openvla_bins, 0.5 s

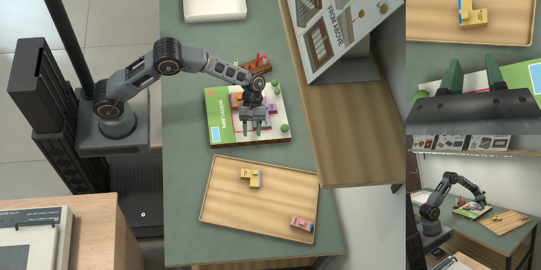R 184 -11 1599, 1 96 28, -100 1 1, 39. Base. Camera 1485, -2 -51 -86

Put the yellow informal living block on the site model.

136 209 93 131 137 138 114 128 128 128
